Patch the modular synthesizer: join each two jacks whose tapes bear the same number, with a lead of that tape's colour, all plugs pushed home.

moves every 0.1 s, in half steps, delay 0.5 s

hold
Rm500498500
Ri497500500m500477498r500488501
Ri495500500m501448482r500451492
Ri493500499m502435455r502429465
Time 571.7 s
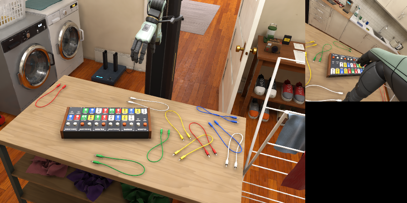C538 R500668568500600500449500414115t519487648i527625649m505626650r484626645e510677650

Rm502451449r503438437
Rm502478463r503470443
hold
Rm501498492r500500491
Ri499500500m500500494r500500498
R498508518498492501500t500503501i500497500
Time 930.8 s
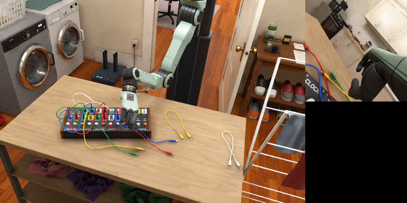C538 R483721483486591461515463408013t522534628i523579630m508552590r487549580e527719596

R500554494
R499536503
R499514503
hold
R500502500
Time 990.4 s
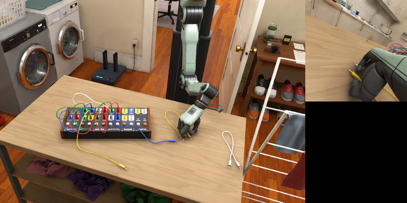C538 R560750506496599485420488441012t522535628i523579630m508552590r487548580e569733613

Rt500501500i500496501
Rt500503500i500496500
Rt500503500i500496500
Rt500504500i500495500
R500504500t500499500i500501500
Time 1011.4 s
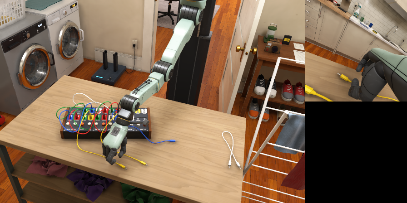C538 R473742453501599485448488416013t522534628i523579630m508552589r486548580e523690567

R525532488
R523530489
R514524492
R505518496
R502514499
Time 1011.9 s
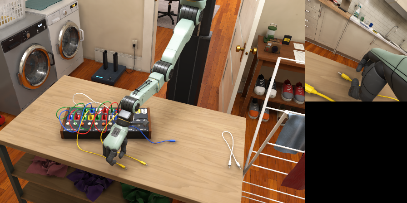C538 R473743453501599485448487416013t522534628i523579630m508552589r486548580e523690567

R501510502
hold
R500506500
hold
Rt500500501
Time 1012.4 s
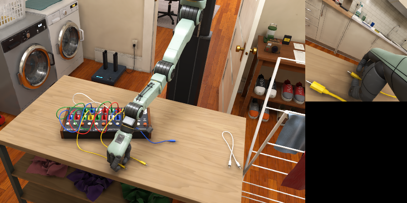C538 R478750451501599485448488416013t522534628i523579630m508552589r486548580e525688565

hold
Rt500502501i500498500
Rt500504501i500495501
Ri500495500
Ri500495500
Ri501494500
Rt500501500
Rt500502500i500495500
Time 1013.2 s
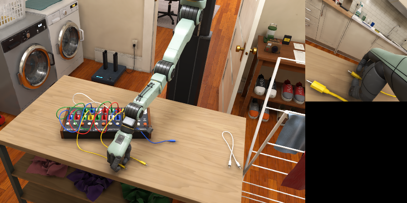C538 R478750451501599485448487416012t522534628i523579630m508552589r486548580e525688565

Rt500502500i500494499
Rt500503501
Rt500503501i500495500
Rt501503499i501496498m500500499r500500499
Rt502509495i502491494m500500497r500500497
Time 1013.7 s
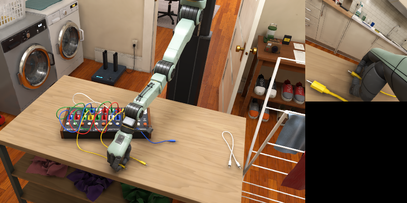C538 R478750451501599485448487416004t522539628i524571631m508552589r486548580e525688565

Rt502515492i503486490m500500496r500500496
Rt502515492m500500496
R501504502t502515493i503485491m500500496r500500497
Rm500500496r500500497
R500504500m500500496r500500497
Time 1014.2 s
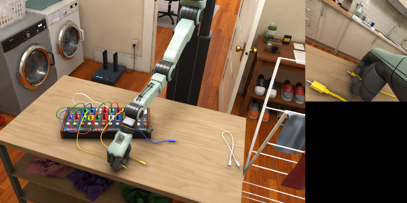C538 R478750451501599485448487416000t522541629i525566631m508552589r486548580e525688565

Rm500500496r500501497
Rm500500496r500501497
hold
Rm500501497r500501497
hold
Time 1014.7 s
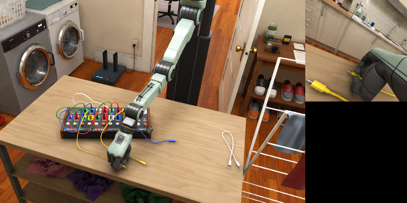C538 R478751451501599485448487416000t522543627i525566630m508552583r486548574e525688565

hold
R500478500t503518491i504482489m500501499r500502498
R500454500t504522488i505478485
R499426503504492500500t504523487
R498412507509480501500t504524486i506476483
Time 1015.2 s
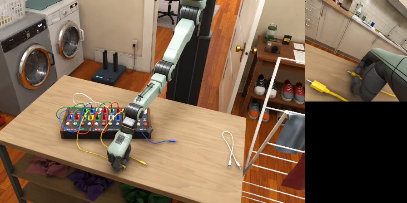C538 R478751451501599485448487416000t522543627i525566630m508553578r486550570e525688565

R497416514517468500500
R499438524525460497500
R500448532524454495500
R500456543518452497500
R498462550507452502500
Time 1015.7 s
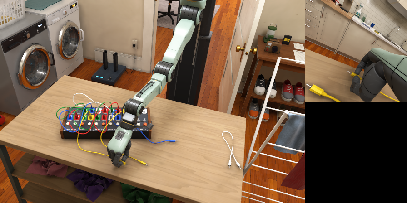C538 R478745451501599485448488415000t522543628i525565631m508554576r486552567e525689565

R499470552496454506500
R499476556495452504500
R494480561501448502500
R490482562505448496500
R488488563508452493500
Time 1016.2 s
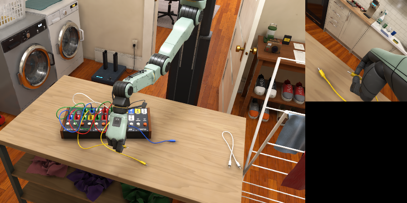C538 R477725459503600505484505401000t522543628i525565631m508554576r486552567e517676562

R489492558499460498500
R492494555488468507500
R495496558481472512500
R499494563480474514500
R499496569481476516500
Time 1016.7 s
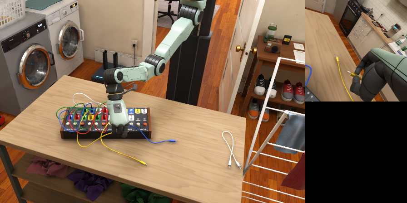C538 R476719473498600503525503403000t522543628i525565631m508554576r486552567e511681569

R499498574483476517500
R499498584484478519500
R500498592484480519500
R501500601484484519500
R501504607485488521500
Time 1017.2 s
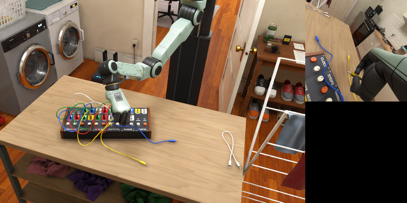C538 R474716490491599490557498418000t522543628i525565631m508554576r486552567e508693579

R503518594480492525500
R502534566472496528500
R503542540471498529500
R501542523472500528500
R501536513477500522500
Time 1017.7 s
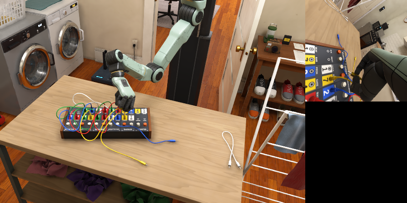C538 R473715513476592471572497431000t522543628i525565631m508554576r486552567e512711596

R501528508481500516500
R500516506489500511500
R501506502
hold
R500500500500500500500
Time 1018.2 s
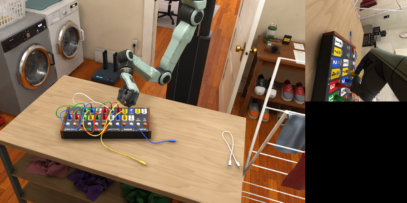C538 R473723529455573449575500434000t522543628i525565631m508554576r486552567e528728617

R500500500
R501502502491500506500
R503504503478500515500
R503506503470500523500
R504506505467502526500
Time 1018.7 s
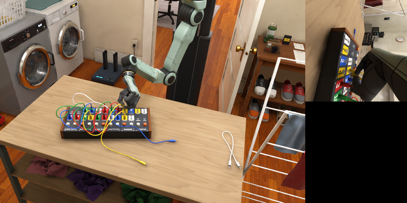C538 R473726529450564442575500434000t522543628i525565631m508554576r486552567e534732623

R504508505466502524500
R504510505466500524500
R502510506475500518500
R501510504
R500510500
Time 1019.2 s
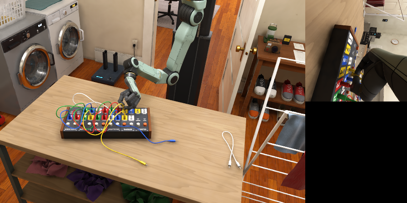C538 R473727529445554436575499434000t522543628i525565631m508554576r486552567e541735629

R500510500
R500508500
R500508500
R500508500
hold
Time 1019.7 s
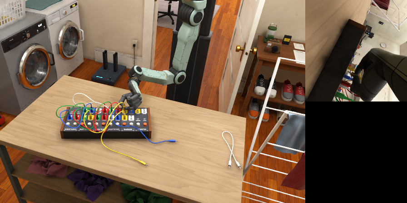C538 R473728530437524426575496434000t522543628i525565631m508554576r486552567e552738637

hold
hold
hold
R503506503
R505510507
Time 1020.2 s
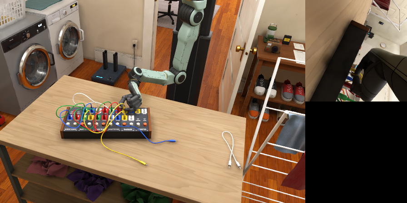C538 R473729530437524426575496434000t522543628i525565631m508554576r486552567e553738638

R505516507
R502520506
R501522504500500500500
R501526504
R501528502
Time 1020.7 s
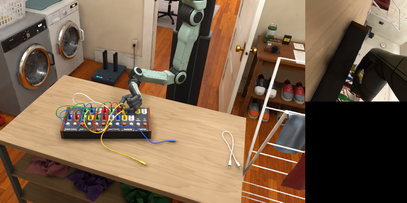C538 R474730530437524426575496434000t521543628i525565631m508554576r486552567e553738638

R498528501
R498522501
hold
hold
R500510500502500499500t503513493i503487492
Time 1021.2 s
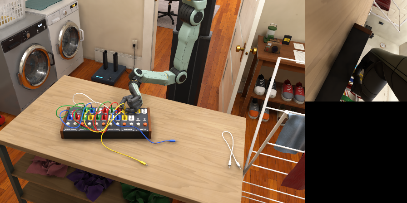C538 R474732531437522426575495434000t520543628i525565631m508554576r486552567e554738639

R500502500500500500500t500500501i500499500
R500500500t500499500i500501500
hold
Rt500499499i500500499
Ri500500499
Rt500495500i499505500m500500501r500500501
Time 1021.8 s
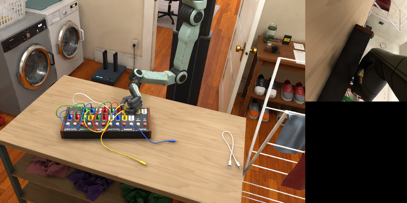C538 R474733531437523426575495434000t520543628i525565631m508554576r486552567e555738639

Rt502490502i499511499m500499506r500498505
Rt502488502i498514499m500499507r500499506
Rt502495500i499508499m500500507r500499506
Rt501500499i500502500m500500507r500499506
Rt501499499i500502500m500499506r500499505
Rt500494500i499505500m500499505r500498505
Rt500490502i499509500
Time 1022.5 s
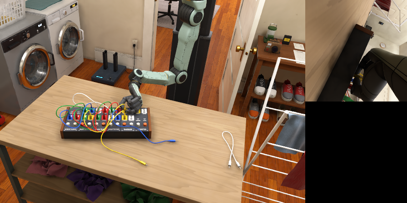C538 R474733531437523426575495434007t520537628i524572631m508554577r486552569e555738639

Rt498489506i498510504
Rt497489511i497511509
Rt497490515i497510514
Rt498495509
Rt499498504
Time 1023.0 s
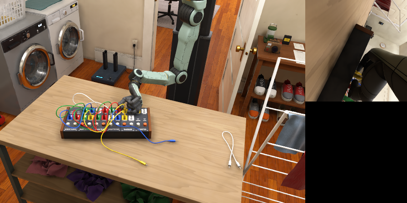C538 R474733531437523426575495434018t522530628i523582630m508552588r486549578e555738639

hold
R500498500
Rt501500500
R501498502
R507490508
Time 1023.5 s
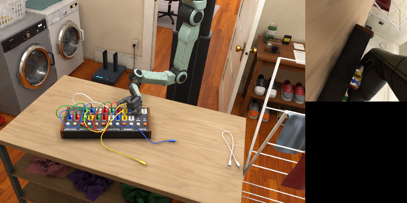C538 R474733531437523426575495434043t519514644i519598644m508552589r486548579e555738639

R515480516
R525468520498498501500
R533456517497496499500
R543448506499494498500
R554448494500492496500
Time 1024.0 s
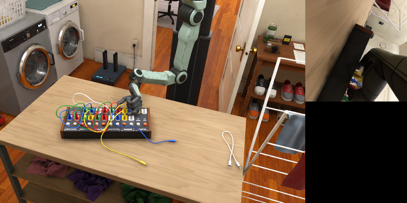C538 R474732531437523426575495434042t519514644i519598645m508552589r486548579e555738639

R564460472501488491500
R576472453501484487500
R587478442503482481500
R594482439505482479500
R590486441506484476500
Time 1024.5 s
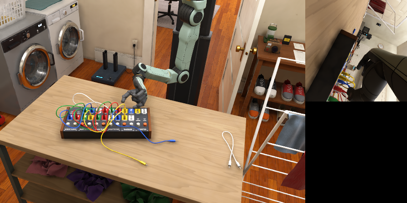C538 R482723535439523424577494436042t519514644i519598645m508552589r486548579e558738642

R576488448508486477500
R554494463506490483500
R532496479502492488500
R513498490
R503500497501498497500
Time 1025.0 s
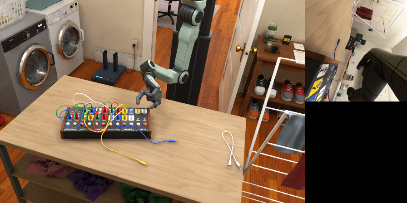C538 R504715523453532418583485447042t519514644i519598645m508552589r486548579e557738638

hold
R500500500
R502500499t500501497i500499497
R514498492503498497500t501505490i501495491
R529498482505498491500t503508485i503492486
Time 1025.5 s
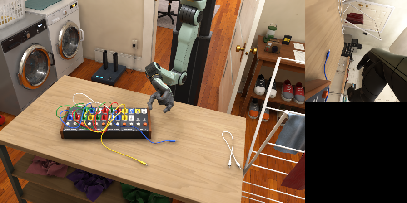C538 R518713514465542416585476452042t519514644i519598645m508552589r486548580e554738633

R548498468509496484500t503510488i503491489
R565498457513492478500t502510494i502491494
R581498444517492472500t500510498i501490498
R593500435523492465500i501494500
R600506432527494464500i501495500
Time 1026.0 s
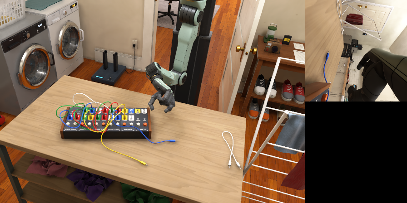C538 R520713513467544417584474453036t520518638i520594639m508552589r486548580e554737632

R601508430528496463500t500501500
R599512431533498463500
R599516431536498466500t500501500
R599522431538500470500t500500499i500497499
R597524429538504472500t501505498i501493497m500500497r500500497
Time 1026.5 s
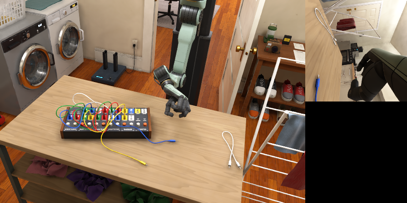C538 R542714498485564424579461452016t522532629i523581631m508552589r486548580e552735621

R597528429542504475500t501500500i500499500m500500501r501500500
R596530432543504479500t500501501i499502501m500500501r500500501
R586530440539504485500r500500502
R572530448534504489500
R563530453533504491500i500501500
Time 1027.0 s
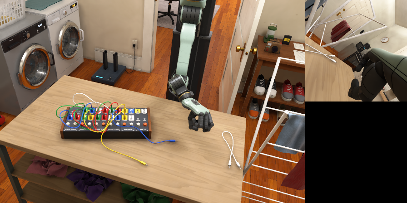C538 R570720480509586450566457438013t522533628i523578630m508552589r486548579e554728600

R551536460530502495500
R541544469526500496500
R527548481516500498500
R510548494506502500500
R500534500
